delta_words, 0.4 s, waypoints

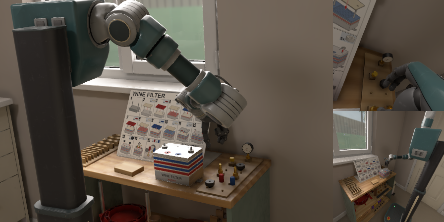R 138 564 1517, 1 100 0, 86 -1 51, 39, tips 15 20 125, 24 74 126, 7 74 126, -10 40 65, -22 40 58. Base. Camera 701, -2 27 96, 100 7 0

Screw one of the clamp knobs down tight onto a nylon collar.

R right 97 down 84 away 23 ccw 27 open 1t500500500i500500500m500500500r500500501l501499501 B500500500
